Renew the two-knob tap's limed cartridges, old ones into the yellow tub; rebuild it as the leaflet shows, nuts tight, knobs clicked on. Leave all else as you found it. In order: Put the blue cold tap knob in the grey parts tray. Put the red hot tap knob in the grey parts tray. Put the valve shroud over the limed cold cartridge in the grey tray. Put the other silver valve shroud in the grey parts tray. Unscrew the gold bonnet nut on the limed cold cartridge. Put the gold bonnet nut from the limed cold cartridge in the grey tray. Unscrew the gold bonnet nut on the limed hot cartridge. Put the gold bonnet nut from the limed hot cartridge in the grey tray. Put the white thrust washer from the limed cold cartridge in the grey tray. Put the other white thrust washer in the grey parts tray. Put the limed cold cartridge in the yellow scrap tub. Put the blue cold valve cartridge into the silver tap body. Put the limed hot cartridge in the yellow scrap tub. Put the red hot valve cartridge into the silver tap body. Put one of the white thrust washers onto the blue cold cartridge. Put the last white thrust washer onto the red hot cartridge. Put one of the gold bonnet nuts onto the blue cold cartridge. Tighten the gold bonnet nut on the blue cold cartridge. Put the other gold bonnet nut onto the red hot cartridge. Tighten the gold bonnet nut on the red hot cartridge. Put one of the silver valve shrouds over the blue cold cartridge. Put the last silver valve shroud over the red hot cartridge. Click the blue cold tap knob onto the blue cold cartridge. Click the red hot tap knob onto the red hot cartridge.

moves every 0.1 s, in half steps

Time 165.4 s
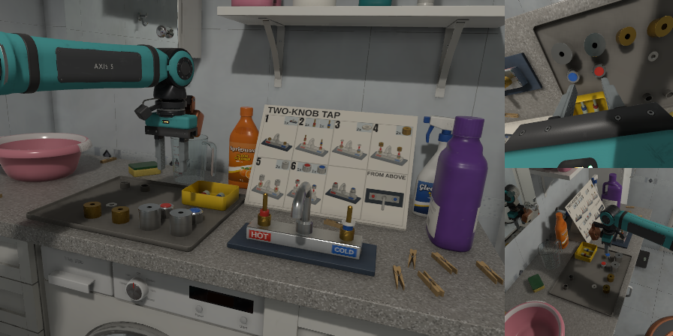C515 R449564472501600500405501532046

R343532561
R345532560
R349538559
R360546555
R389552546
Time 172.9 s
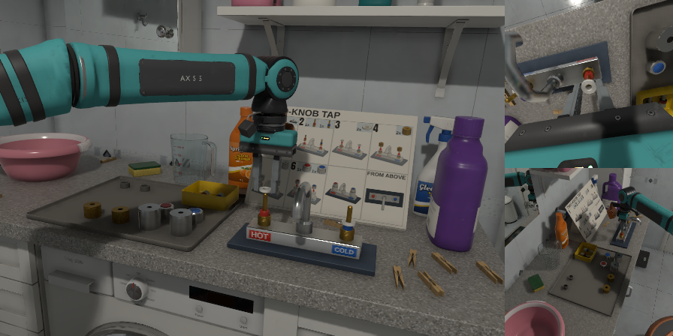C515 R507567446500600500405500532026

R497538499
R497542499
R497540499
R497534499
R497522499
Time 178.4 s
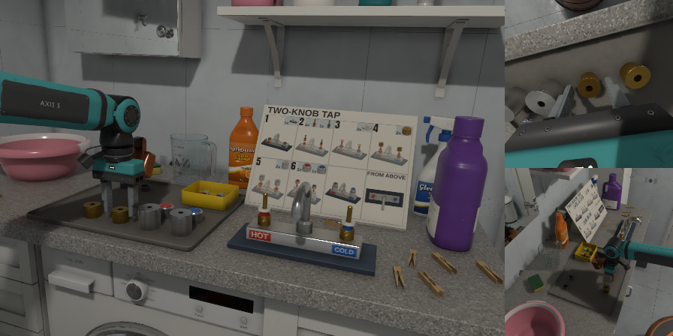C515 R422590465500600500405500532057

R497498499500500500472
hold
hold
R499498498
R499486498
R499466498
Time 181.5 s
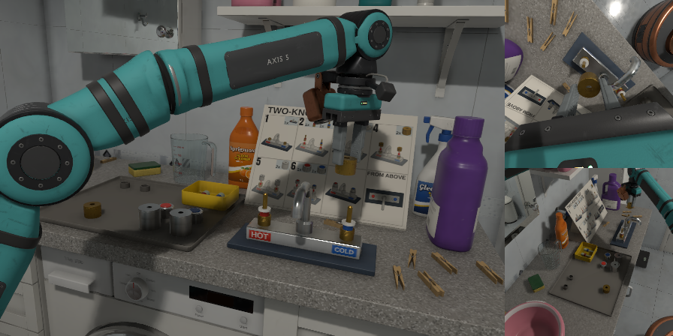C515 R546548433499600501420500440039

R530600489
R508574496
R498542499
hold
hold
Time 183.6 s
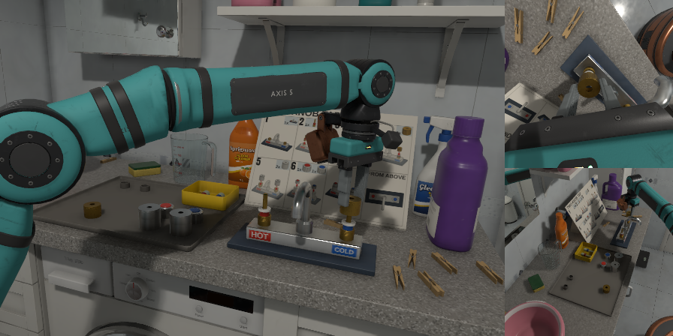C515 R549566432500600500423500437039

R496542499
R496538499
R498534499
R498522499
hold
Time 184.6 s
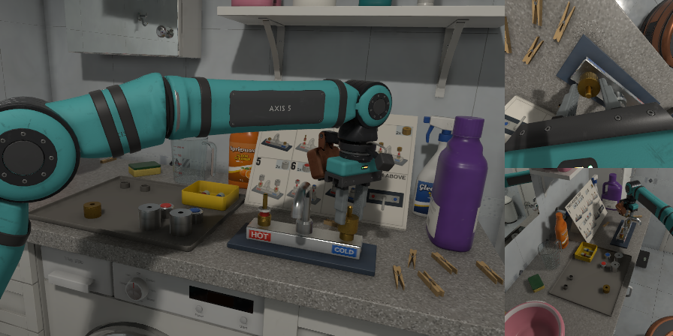C515 R549575432500600500416500445039

R496498500500640500500
R496498499500644500500
R496498500500646500500
R496498498500646500500
R497498499500646500500
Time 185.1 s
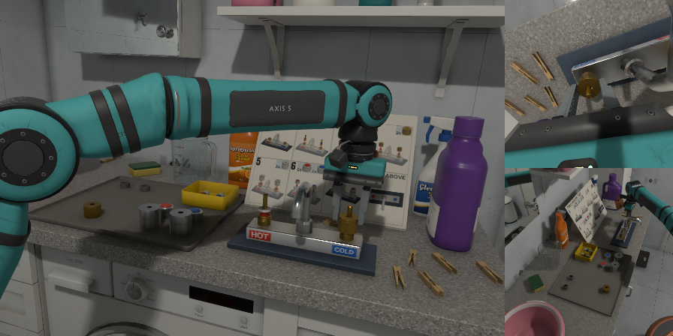C515 R549576432500600500413500549039

R497498499500646500500
R497498500500644500500
R497498500500644500500
R496498498500644500500
R496498499500646500500
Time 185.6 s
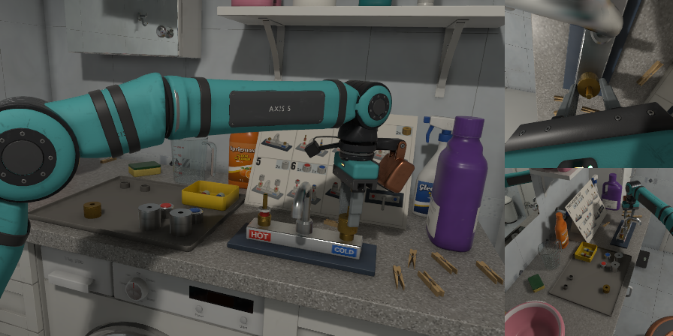C515 R549576432500600500496500600039

R496498500500646500500
R496498499500646500500
R497498499500646500500
R497498499500644500500
R496498499500644500500
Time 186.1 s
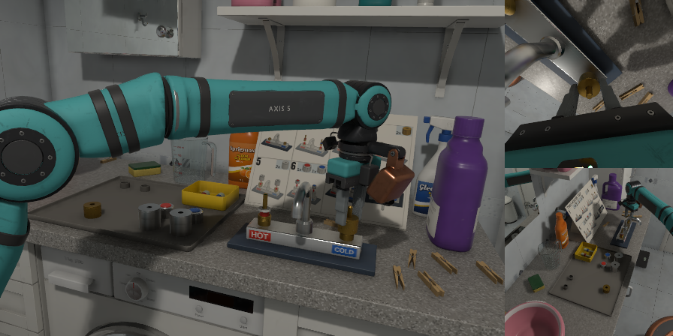C515 R549576432500600500584500555039

R497498498500644500500
R496498499500638500500
R496498499500600500500
R496498498500556500500
hold
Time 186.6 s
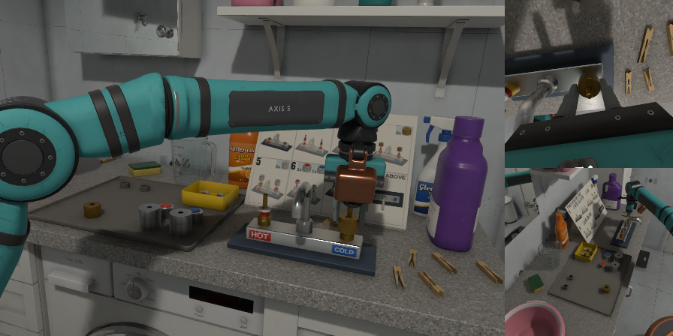C515 R549576432500600500597500475039

hold
hold
hold
R498496499
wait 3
R498498499500456500510
R496498499500412500508
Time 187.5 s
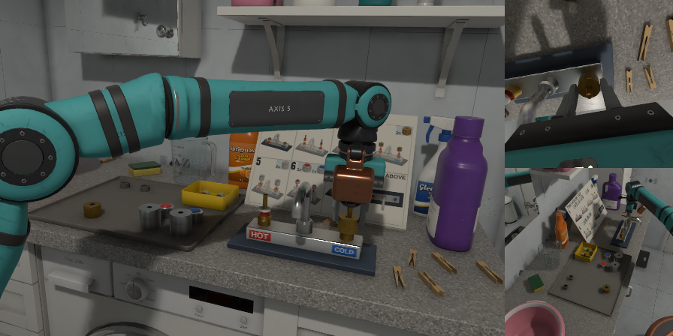C515 R549576432500600500597500477049

R496498499500374500500
R496498498500362500500
R498496500500358500500
R498496499500356500500
R498496499501354498500
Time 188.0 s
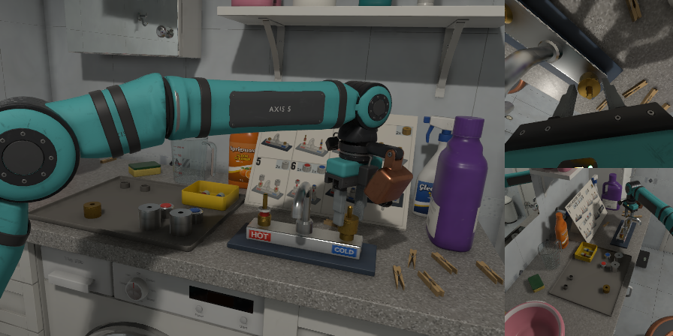C515 R549576432500600500577500564047

R497496497501354498500
R496496498502354499500
R497496499500356500500
R498498500500356500500
R498496500500356500500
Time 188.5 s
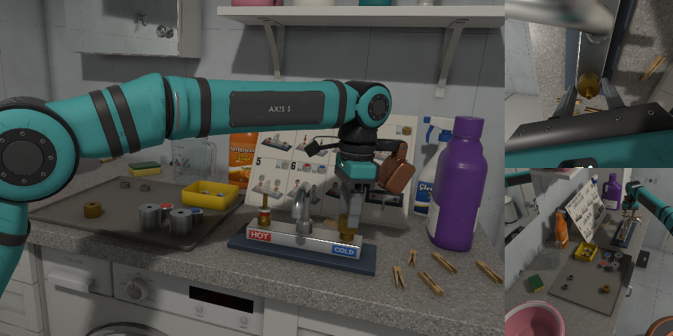C515 R549576432500600500485500599047

R496496497500354498500
R496496499501354498500
R497496498500354500500
R499496499500356500500
R499498498500356500500
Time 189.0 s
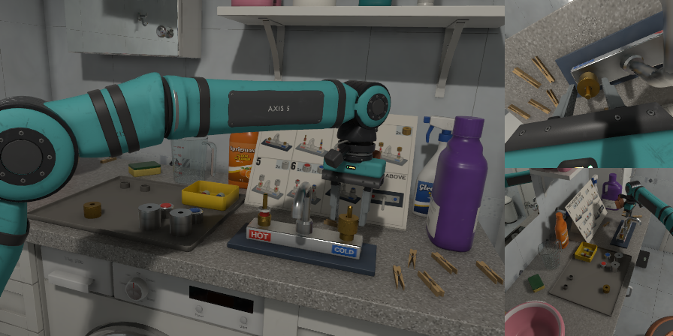C515 R548576432500600500412500547047

R497496499500356500500
R496496499500354500500
R496496500500360500500
R498496500500396500500
R498496499500440500500
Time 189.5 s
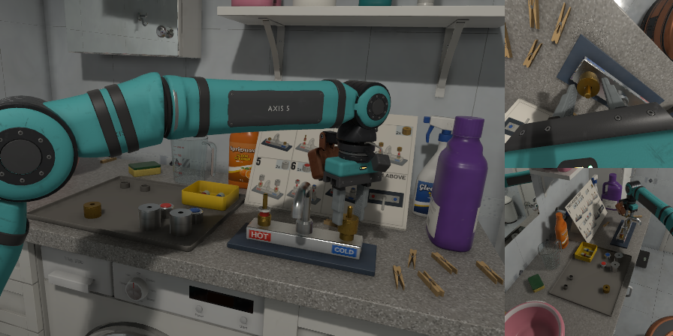C515 R548576432500600500417501444047

hold
hold
hold
hold
R498498499500546500483
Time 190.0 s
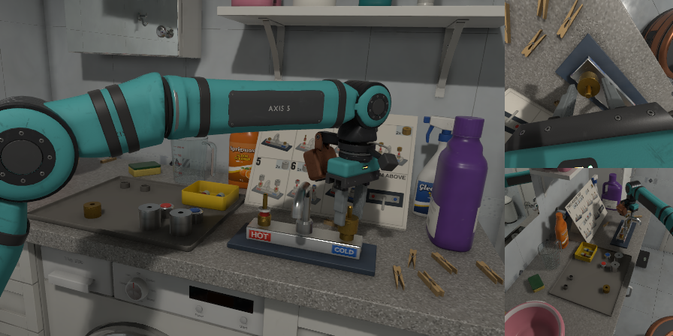C515 R548576432500600500423500437047

R498498499500592500500
R497498498500630500500
R496498498500642500500
R496498499500644500500
R496498498500646500500
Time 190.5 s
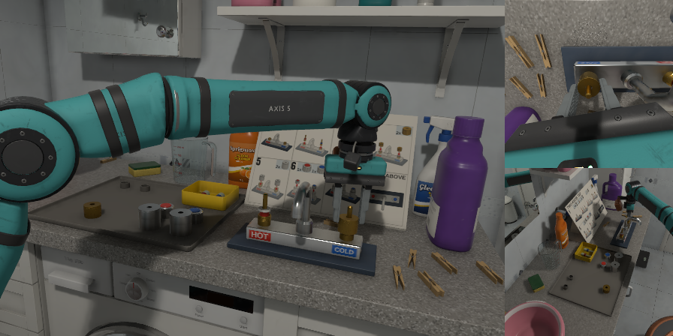C515 R549576432500600500402500520039

R496498498500646500500
R497498499500646500500
R496498497500644500500
R496498498500644500500
R496498499500644500500
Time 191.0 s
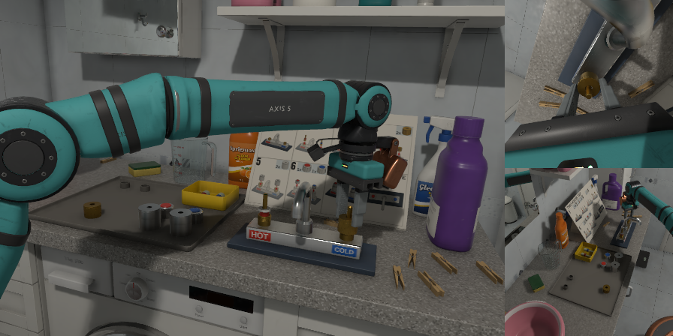C515 R549576432500600500457500590039

R496498498500646500500
R496498499502646500500
R496498498502646500500
R496498499500646500500
R496498500500646500500
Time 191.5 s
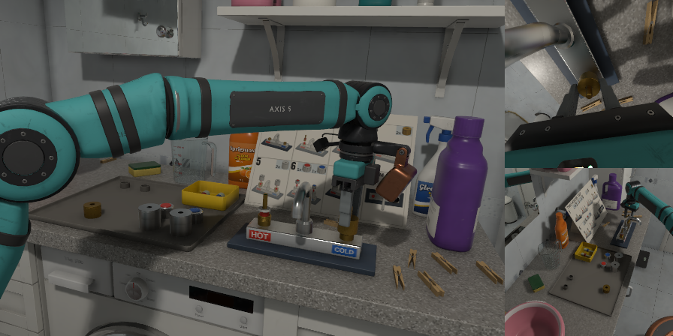C515 R549576432500600500563500577039

R497498499500644500500
R496498499500644500500
R496498499500644500500
R496498499500638500500
R496498499500600500500
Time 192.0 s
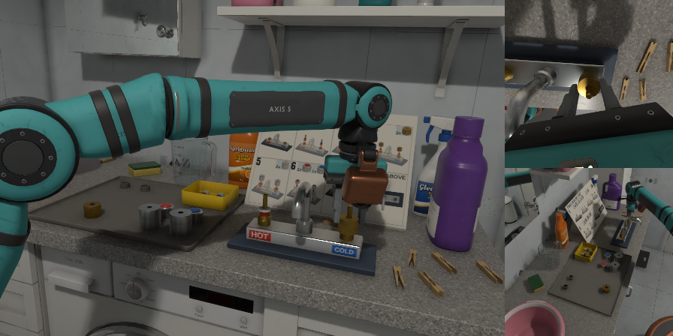C515 R549576432500600500600500497039

R496498500500556500500
hold
hold
hold
hold
R498498499500454500510
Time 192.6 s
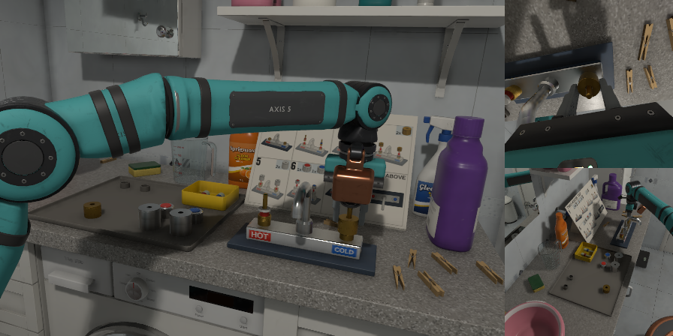C515 R549576432500600500596500473039

R498498499500408500508
R498498499500370500500
R498496498500358498500
R496496500500356498500
R496496499501354498500
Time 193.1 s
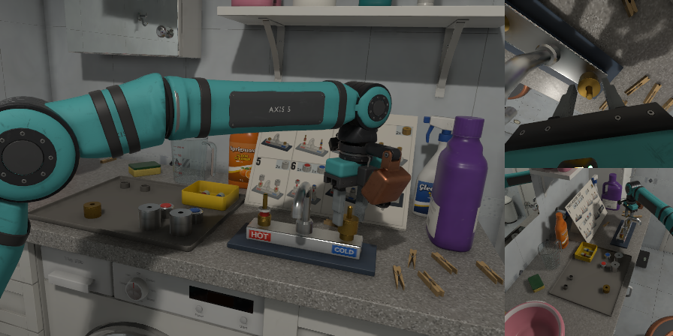C515 R548576432500600500582500558047

R496496500500354500500
R498496499500354500500
R497496500500356500500
R497496499502356499500
R498496499502356500500
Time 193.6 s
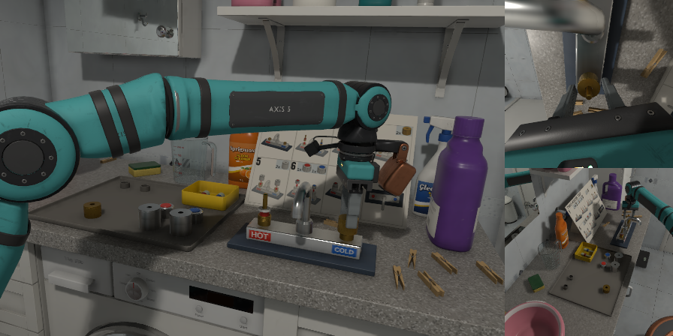C515 R548576432500600500493500600047

R498496498500354500500
R498498498500354500500
R498498499500354500500
R498498499500356500500
R497496500501356499500
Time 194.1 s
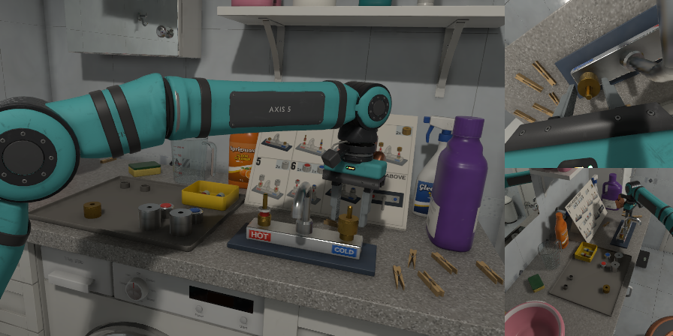C515 R549576432500600500416500554047

R497496499502356499500
R496496500500354500500
R498496498500354500500
R498498498500362500500
R498498500500400500500
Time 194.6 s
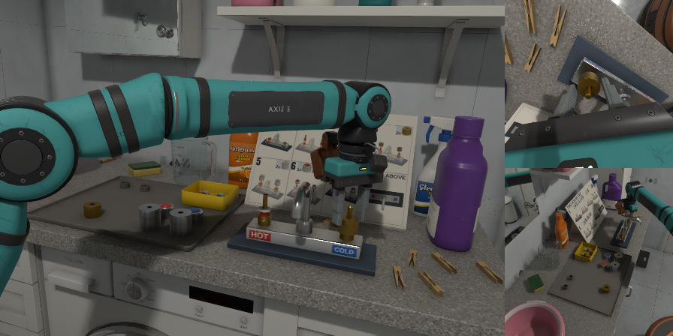C515 R549576432500600500414500449047

hold
R496496499
hold
hold
hold
R498498499500546500483
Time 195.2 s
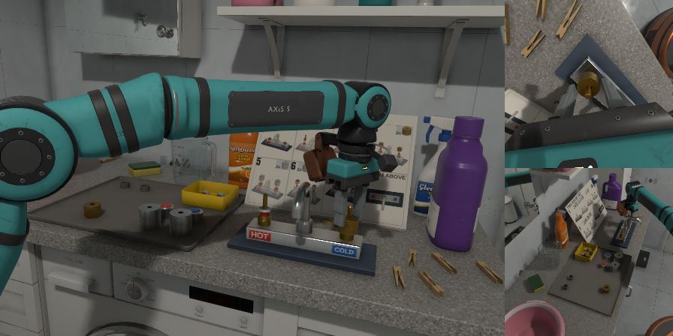C515 R548576432500600500423500437047

R498498499500590500500
R498498499500628500500
R498496499500642500500
R498496499500644500500
R498496500500646500500
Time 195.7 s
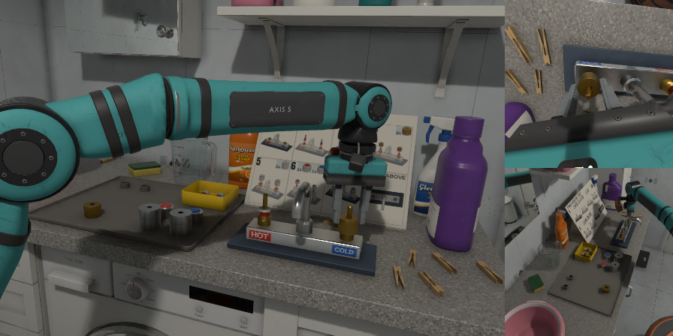C515 R549576432500600500401500510039

R498496498500644498500
R497496499500644500500
R497496499500644500500
R497496500500646500500
R496496499500646500500
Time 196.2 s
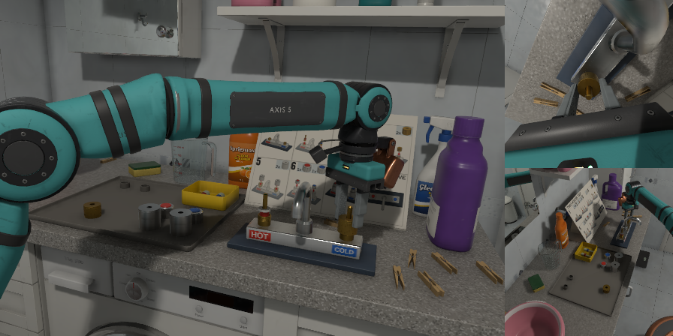C515 R549576432500600500457500590038

R496496498500646500500
R496496499500646500500
R496496498500646500500
R498496498500644500500
R497496499500644500500
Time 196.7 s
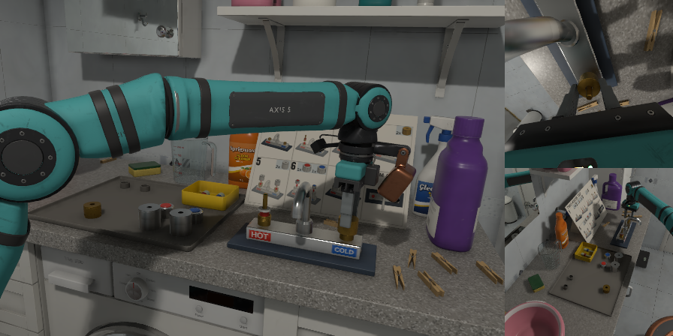C515 R549576432500600500555500583038

R497496499500644500500
R497496500500646500500
R497496498500646500500
R496496499500638500500
R496496499500600500500
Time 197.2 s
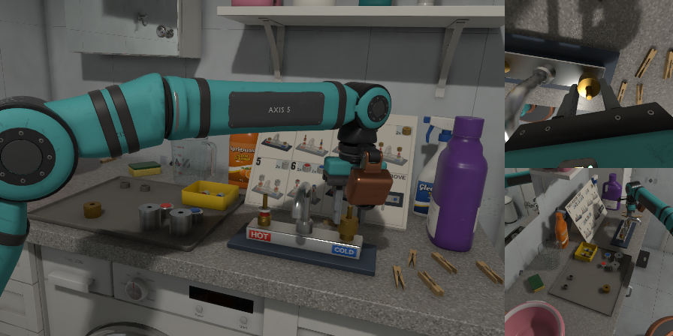C515 R549576432500600500600500497038

hold
R498496498500520500500
hold
hold
hold
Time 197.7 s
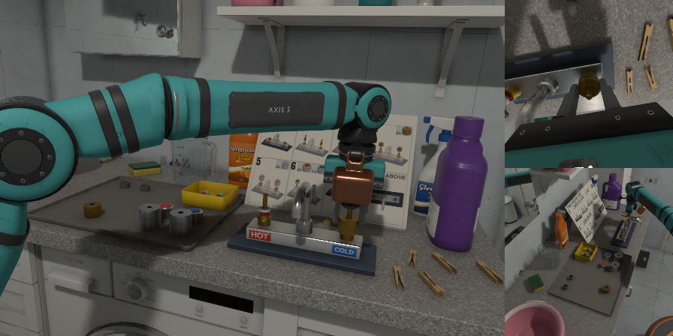C515 R549576432500600500596500473038

R498496499500454500510
R498496499500408500508
R498496499500372500500
R496498500500360500500
R496498500500356500500
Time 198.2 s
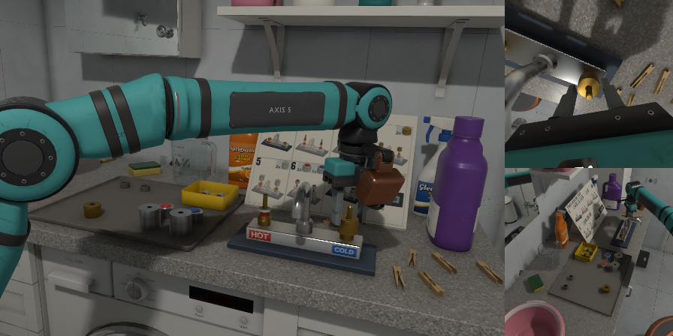C515 R549576432500600500592500540046

R496498499500354500500
R498496499501354498500
R498496499501354498500
R497496500502356499500
R497496499499356498500
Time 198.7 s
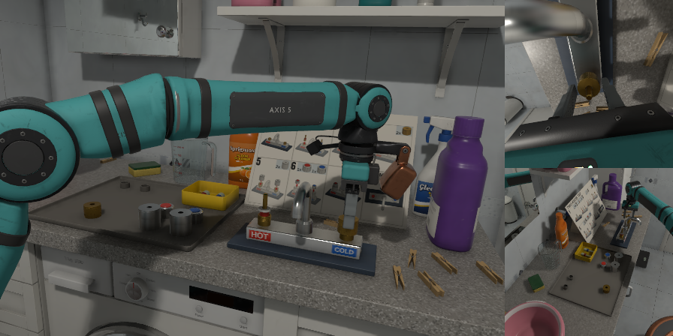C515 R549576432500600500523500597046

R498498499500356498500
R498496498500354498500
R496496497500354500500
R496496499500354500500
R496498499500356500500
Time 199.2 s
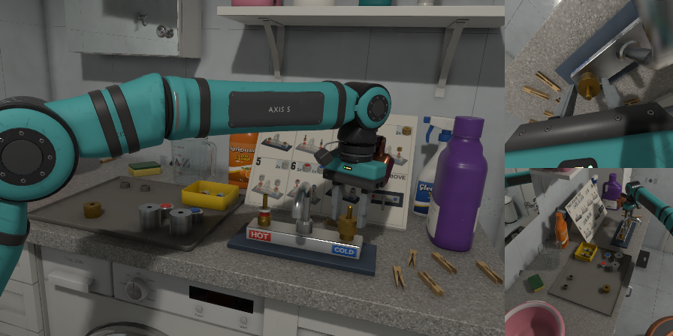C515 R549576432500600500422500562046

R497498500500356500500
R497496499500356500500
R497496499500354500500
R498496498500354500500
R498496498500362500500
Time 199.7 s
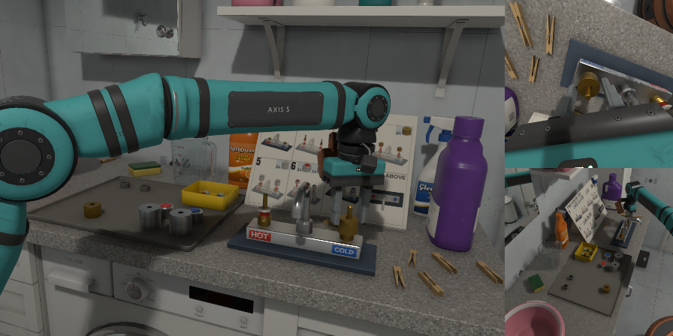C515 R548576432501600500406501466046

R498496500500400500500
hold
hold
hold
hold
hold
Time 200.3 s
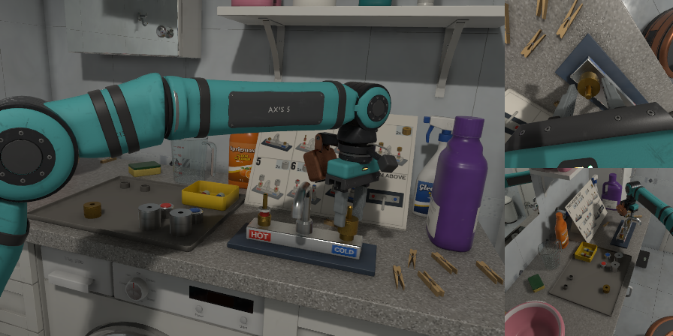C515 R549576432500600500423500437046

R497498497500546500483
R497498497500590500500
R497498498500628500500
R496498498500642500500
R496498499500646500500
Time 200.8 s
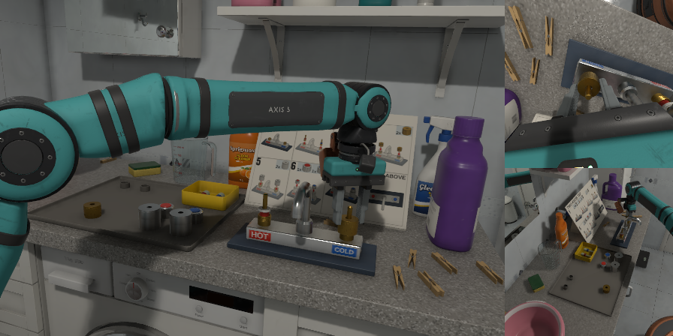C515 R549576432500600500401500489039

R496498498500646500500
R498498498500646500500
R497498499500646500500
R496498497500646500500
R496498498500644500500
